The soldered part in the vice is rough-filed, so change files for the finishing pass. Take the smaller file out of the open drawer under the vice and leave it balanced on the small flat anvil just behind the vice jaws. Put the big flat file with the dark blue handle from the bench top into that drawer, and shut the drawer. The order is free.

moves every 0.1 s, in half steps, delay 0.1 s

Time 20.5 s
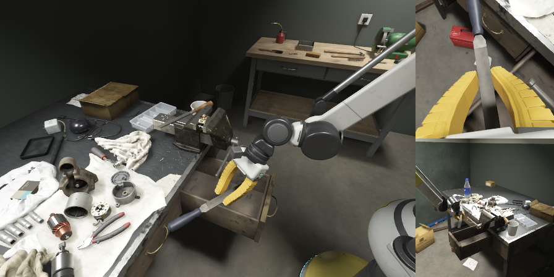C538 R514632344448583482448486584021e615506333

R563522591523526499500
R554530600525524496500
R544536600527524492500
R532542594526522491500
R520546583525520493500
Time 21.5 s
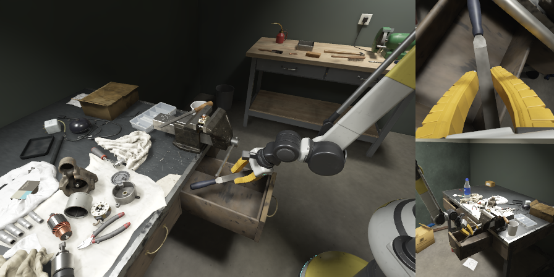C538 R527651380454583530479457588021e607514341

R453532494497516510500
R464536489489516512500
R475542490482516512500
R482542494476516510500
R484540498471516509500
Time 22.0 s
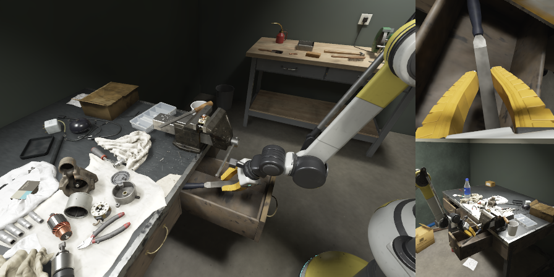C538 R516663379450582530499465594021e595527342

R487534505467518509500
R485530511466518510500
R481530516469516510500
R476534520473514510500
R476538517480510508500
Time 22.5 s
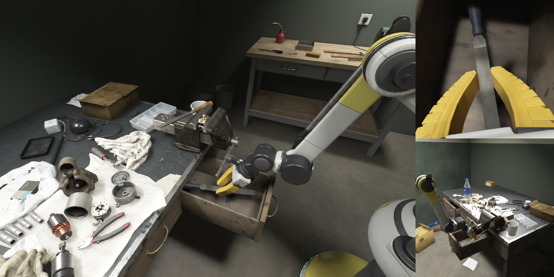C538 R512671381447583515515491599021e593533349

R479540512488506504500
R485536507494502501500
R490530503497502500500
R496522502
R497516500
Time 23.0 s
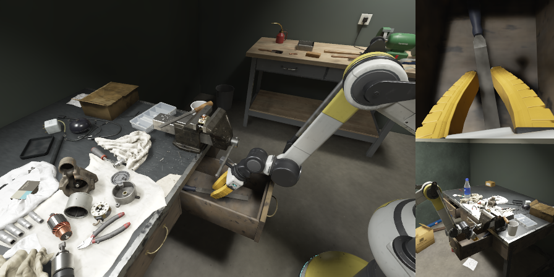C538 R508681384445583510519500598021e589544354

R500508500
hold
R500502500
hold
R500502500500500500519
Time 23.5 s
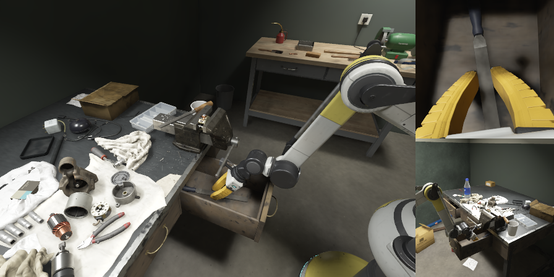C538 R508682384445583511519500598021e589546355

hold
hold
hold
hold
hold
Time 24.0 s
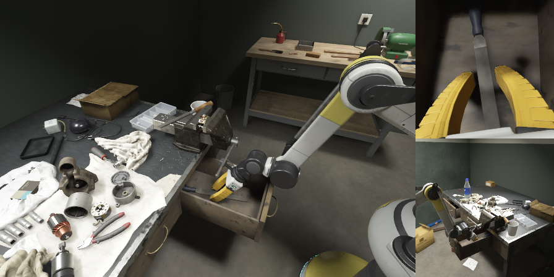C538 R508682384445583511519500598036e588546355

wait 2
R506488499
R514472498
R529448491500500497500
R543428484497502493500
R560418474497504490500
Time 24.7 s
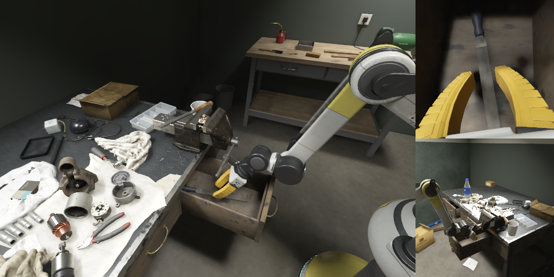C538 R512675382446584510519500598036e591540354

R572420468495506489464
R582426460495508487500
R586434458494508484500
R591438454494510481500
R591446454492510480500
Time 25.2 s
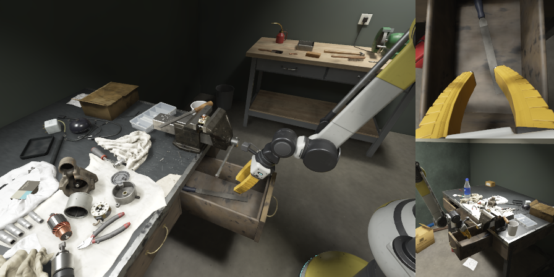C538 R532655373457590510525502597027e606516345

R595456452492510477500
R599466450490510473500
R597484449490510469500
R591504451490510466500
R570526464489510467500
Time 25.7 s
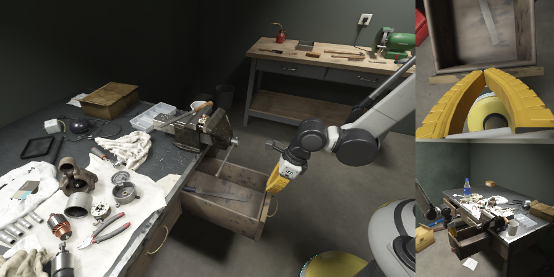C538 R560646359483598505536502593000e622502335

R543544477491508471500
R520560489493506475500
R502566497494506481500
R494556501495504487500
R493538503496502492500
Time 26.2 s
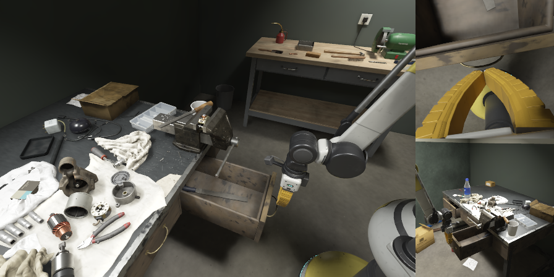C538 R566659356501600500541500591000e612509338

R494518501
hold
hold
hold
R492500504502500501500
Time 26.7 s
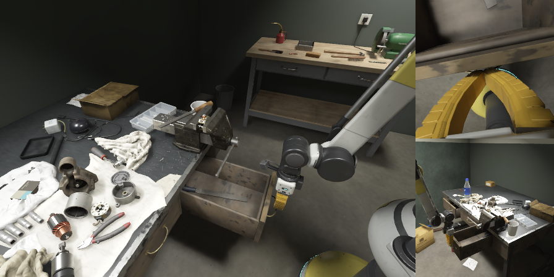C538 R565663356503600498542500591000e606514340

R484500508504500505500
R471500514505500511500
R457500519507500515500
R439500528509500521500
R420500537512500528500
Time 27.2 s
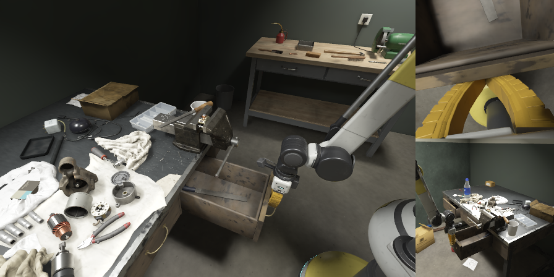C538 R559663359495600503542500591000e606514340

R409498541514500532500
R404498545517500534500
R402496546518500537500
R402496546518500537500
R404494545516500536500
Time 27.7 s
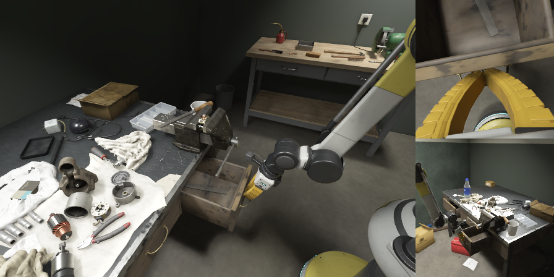C538 R536663369467593515542500591000e602518342

R404492545516500536500
R404492545516500536500
R404492545518500537500
R404492545518500537500
R406492543518500537500
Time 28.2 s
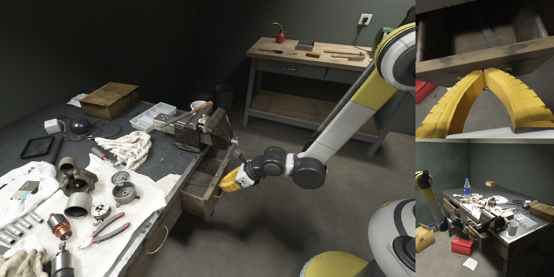C538 R513663380441576527542500591000e595528345

R410494544516500536500
R415494540514500532500
R427492534511500525500
R440492529509500519500
R454494524506500512500
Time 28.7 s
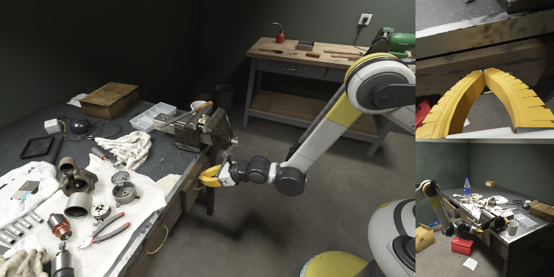C538 R492662390423553535542500591000e586544349

R465494519504500508500
R472494515503500507500
R476494513
R476494513
hold
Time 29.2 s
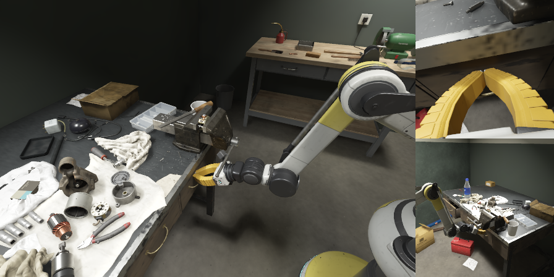C538 R488662391421550536542500591000e585547349

hold
R487494508500500500500
R499494502500500497540
R521494491496500492540
R549496479493500485540
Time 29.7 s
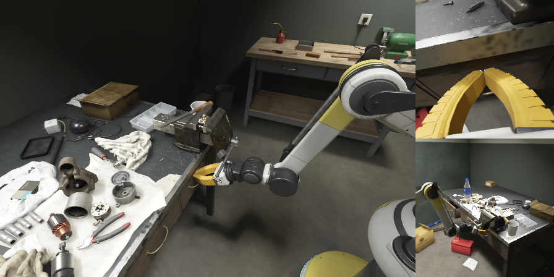C538 R489662391422551536542500591000e586546349

R576500466489500477540
R584504461488500472540
R579502465488500472540
R564502472489500475540
R543502481491500481540
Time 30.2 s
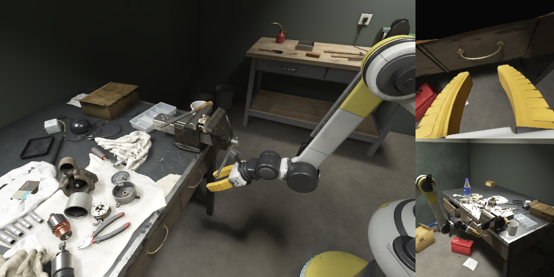C538 R507662383434569530542500591056e591534346

R526502487494500488540
R512500494497500493524
hold
hold
hold
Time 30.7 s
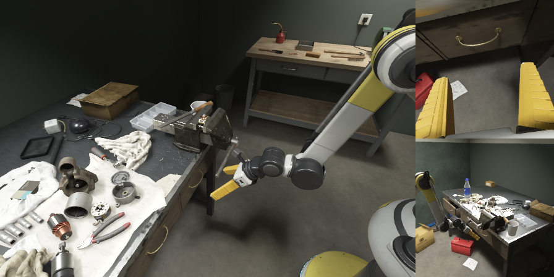C538 R512662380440575528542500591111e594530345

hold
hold
hold
hold
hold
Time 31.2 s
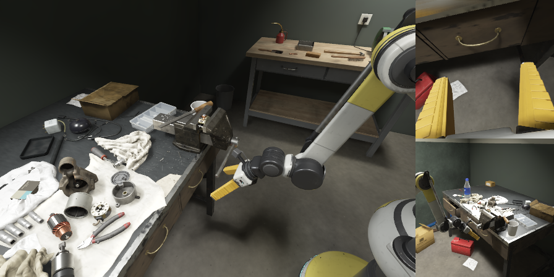C538 R512662380440575528542500591111e594529345

hold
hold
hold
hold
hold
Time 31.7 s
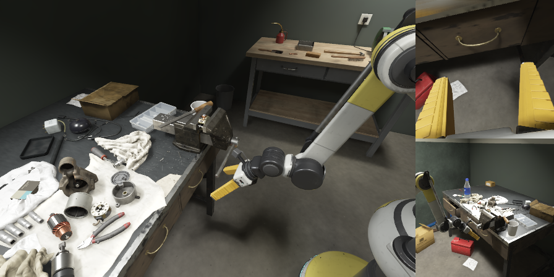C538 R512662380440575528542500591111e594529345

done
